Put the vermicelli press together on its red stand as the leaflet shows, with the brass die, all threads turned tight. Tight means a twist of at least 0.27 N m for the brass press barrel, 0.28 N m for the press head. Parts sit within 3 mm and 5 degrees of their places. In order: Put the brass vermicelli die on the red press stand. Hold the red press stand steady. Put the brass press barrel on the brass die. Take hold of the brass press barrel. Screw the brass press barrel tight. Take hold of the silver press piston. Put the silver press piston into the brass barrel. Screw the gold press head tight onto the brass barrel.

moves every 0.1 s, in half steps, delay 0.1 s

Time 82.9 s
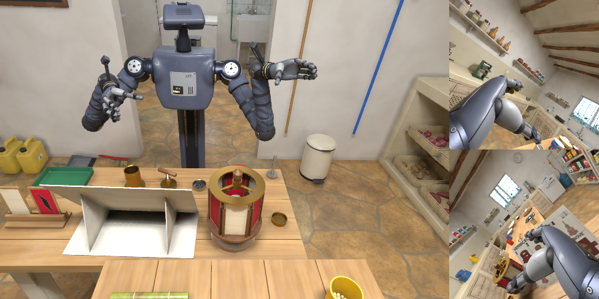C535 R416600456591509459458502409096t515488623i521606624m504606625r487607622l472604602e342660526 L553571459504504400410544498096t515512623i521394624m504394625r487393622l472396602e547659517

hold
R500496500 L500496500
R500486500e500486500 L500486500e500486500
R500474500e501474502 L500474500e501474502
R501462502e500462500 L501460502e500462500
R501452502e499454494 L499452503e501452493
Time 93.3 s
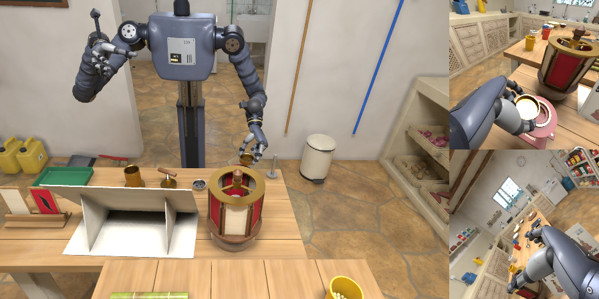C535 R416563456591509459458502409096t515488623i521606624m504606625r487607622l472604602e342622526 L520657457454576454430500571035t515488624i515420625m506455563r490458556l478459551e539645572

L480526483
L491524495
L498522501
L500518500
L500514500
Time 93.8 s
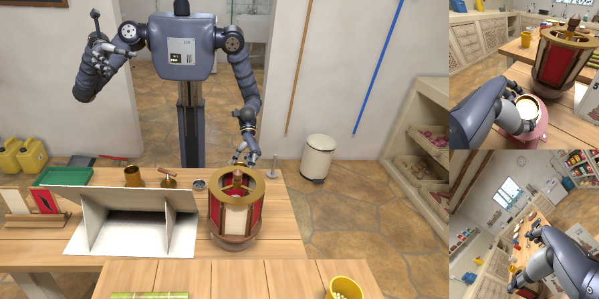C535 R416562456591509459458502409096t515488623i521606624m504606625r487607622l472604602e342622526 L516664453454576454430500571035t515488624i515420625m506455563r490458556l478459551e535647571

L500510500
L501510502
hold
hold
hold
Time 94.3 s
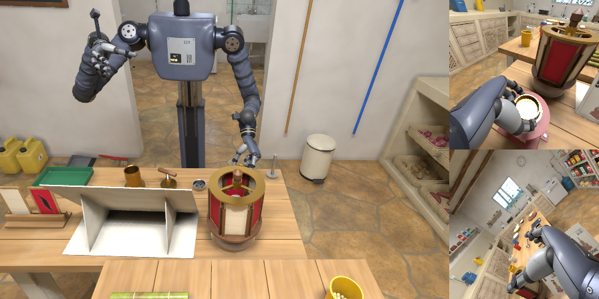C535 R416562456591509459458502409096t515488623i521606624m504606625r487607622l472604602e342622526 L516665453454576454430500571035t516487624i516420625m506455563r490458556l478459551e535647571

L500504500500500500500t500489499i500512499r500499499
L500498500t500496500i500504500r500499500
L504482505t500501500i500499500r500501500e514494498
L505462507t500502500i500498500r500501500
L493446509504506498500t500503500i500497500
L473440507506514493500t500506500i500494500m500501502r500500502l500501501
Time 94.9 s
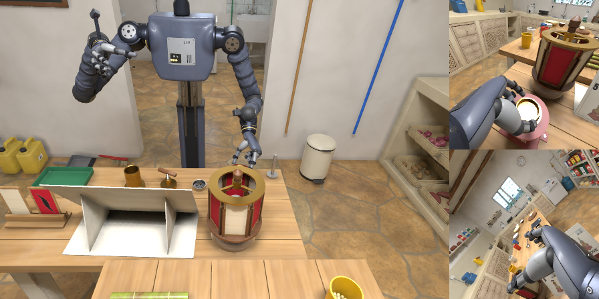C535 R416563456591509459458502409096t515488623i521606624m504606625r487607622l472604602e342622526 L516659455453576455431500572038t516490624i516418625m506455563r490458556l478459551e538646570

L434452504509520490500t500510500i500490500m500501505r500501504l501502503
L399468497512524486500t500508500m500500506l500501505
L380482494513528484500m500500506r500501506
L379490492513530484500m500500506l500500502
L379496492510532483500t499500500m500501505r500500504l500500502e462500421
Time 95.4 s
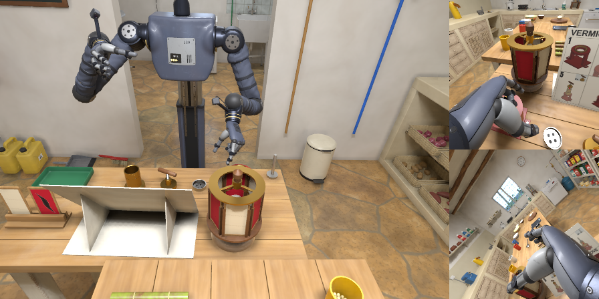C535 R416563456591509459458502409096t515488623i521606624m504606625r487607622l472604602e342622526 L491651455456586473449500586052t516499624i515408625m506456571r490460563l478460556e533647553

L379500492509534481500r500500502e457496418
L379502491510536478500r500500502e448492418
L376504490510538476500l501500502e440486421
L374506490506540473500e448476418
L375508492504542474500e467458401
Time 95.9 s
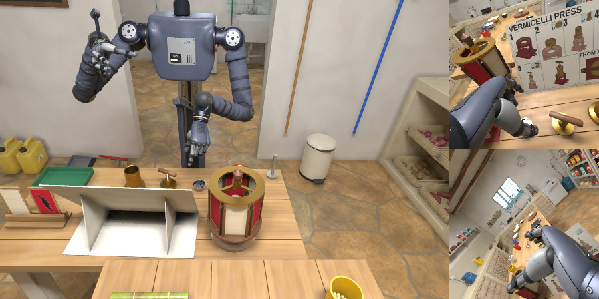C535 R416563456591509459458502409096t515488623i521606624m504606625r487607622l472604602e342622526 L458652453470595494480500598052t515499624i515408625m506456574r490460566l479460558e520644531

L378508493504542472500l500500501e465450402
L380508494502540473500e439456422
L377506498499538477500e417464444
L376504500498532479500e410466458
L386502503498526486500e419460458
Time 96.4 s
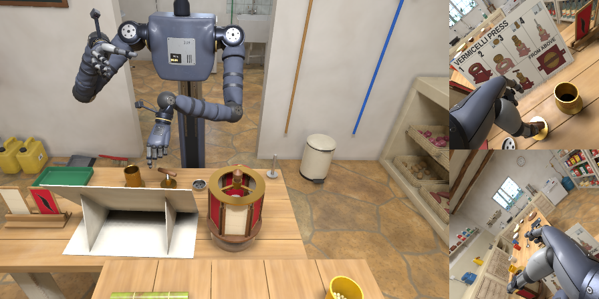C535 R416563456591509459458502409096t515488623i521606624m504606625r487607622l472604602e342622526 L426655452494600501515500599052t515499624i515408625m506456574r490460566l479460559e502632512

L400500501498520490500e439448454
L424500500498512494500e456448458
L446500501498506496500e468458470
L472500501e484480487
Le497494497
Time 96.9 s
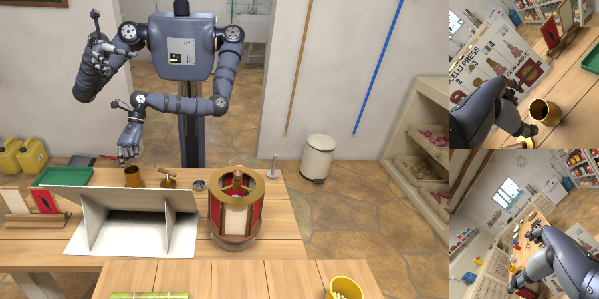C535 R416563456591509459458502409096t515488623i521606624m504606625r487607622l472604602e342622526 L408655452501600500526500597052t515499624i515408625m506456574r490460566l479460559e490621503

hold
hold
L500500500
Lt500501500i501498500m500500504
L498500501500502500500t500505500i503493500m499498521
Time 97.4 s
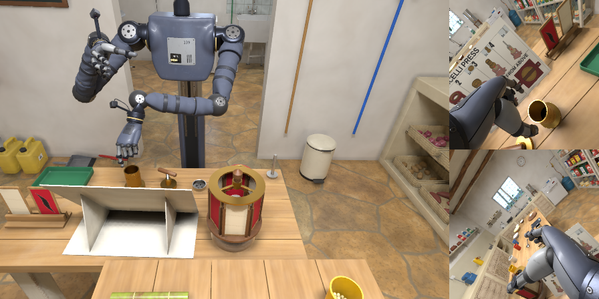C535 R416563456591509459458502409096t515488623i521606624m504606625r487607622l472604602e342622526 L408655452500600500526500597052t515499624i516407625m506456575r490460566l479460559e490621503

Lt500510500i506490500m498477543
Lt500511499i506490499m500445545
Lt501508499i505493499m501446529
Lm502463510
Lm501482500
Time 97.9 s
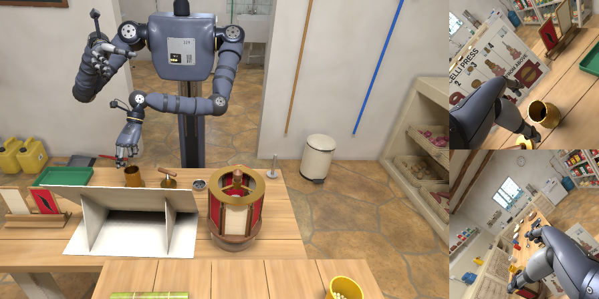C535 R416563456591509459458502409096t515488623i521606624m504606625r487607622l472604602e342622526 L408655453500600500527500596096t515511623i523395624m506402626r490460566l479460559e490621503

Lt500501500
hold
hold
hold
Le508486488
Le517462469
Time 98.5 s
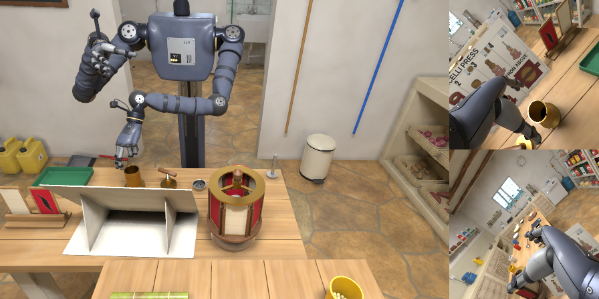C535 R416563456591509459458502409096t515488623i521606624m504606625r487607622l472604602e342622526 L408655453500600500527500596096t515512623i523394624m506394625r490460566l479460559e491620502

Le521444458
Le519436457
L501500502e514434461
Le509430464
Le502428469
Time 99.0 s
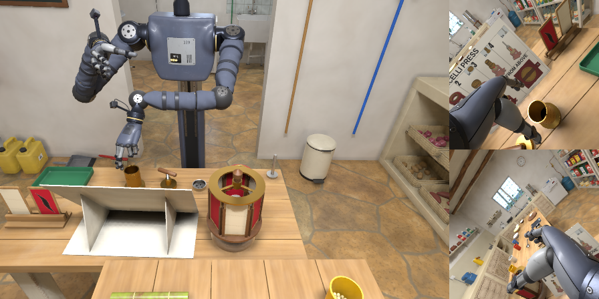C535 R416563456591509459458502409096t515488623i521606624m504606625r487607622l472604602e342622526 L408655453500600500527500596096t515512623i523394624m506394625r490460566l479460559e495603491

Le497424473
Le491424478
Le492444486
hold
hold
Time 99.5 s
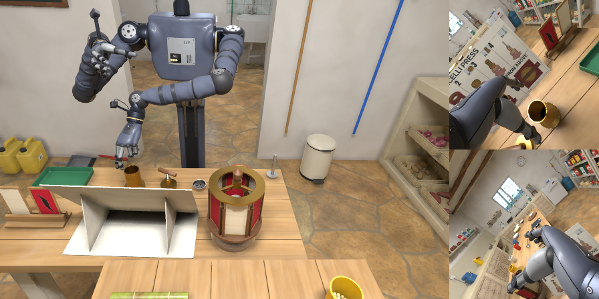C535 R416563456591509459458502409096t515488623i521606624m504606625r487607622l472604602e342622526 L408655452500600500526500596096t515512623i523394624m506394625r490460566l479460559e493588487

hold
L503520497t500496501i500505501m500503500
L504542494t500488501i500514501m500511500e500544511
L505554496t500487501i500508501m500512500e505562517
L505554496t500495501i500505500m500505500e504562520
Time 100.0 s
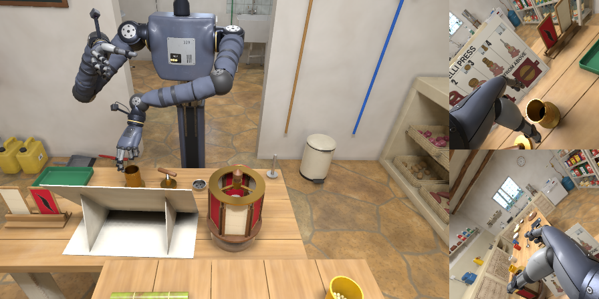C535 R416563456591509459458502409096t515488623i521606624m504606625r487607622l472604602e342622526 L409661452500600500527500596089t515506624i523404625m506401625r490460566l479460559e494596489

L503546497i500503500m500505500e500554520
L500538500t500502498e498548520
L498530501t500498499e499536518
L500522500t500497500e499526513
L500512500t500497500i500501500m500502500
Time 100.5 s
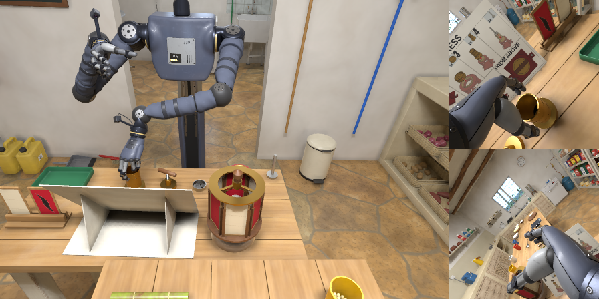C535 R416562456591509459458502409096t515488623i521606624m504606625r487607622l472604602e342622526 L409671451500600500527500596078t515501624i523408625m506408625r490460566l479460559e493607493

Lt500495500i500504500m500504500
Lt500488500i500512500m500512500
Lt500488500i500512500m500512500e502512506
Lt500489500i500511500m500511500
Lt500502500i500505500m500505500e504516509
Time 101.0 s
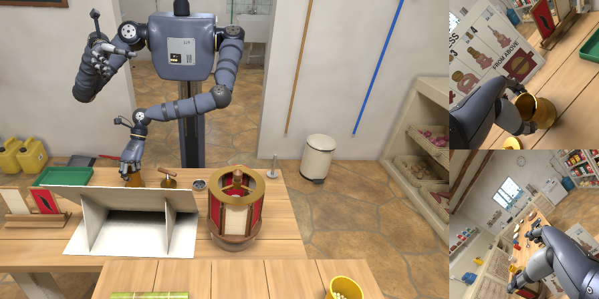C535 R416563456591509459458502409096t515488623i521606624m504606625r487607622l472604602e342622526 L409673452500600500527500596056t515490625i523419625m506419625r490460566l479460559e493609494

Lt500498500i500501500m500501500
Lt500489499i500504499m500503499r500500498l500500498
Lt501481498i500507499m500506498r500500497
Lt501480498i499508499m500507498l501500497
L500496500t501479497i499511499m500509498r500500497
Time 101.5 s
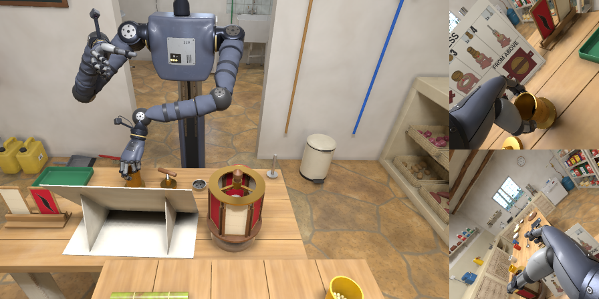C535 R416562456591509459458502409096t515488623i521606624m504606625r487607622l472604602e342622526 L409673452500600500527500596052t515489624i524421625m506422625r490460564l478460558e493611495

L499474498m500510498r500500497l501499498
L500448500l500500498
L496420510499496503500r500500497l500500498
L498404525500490500500e504466483
L511392541500484500500r500499497l500499498e509462481
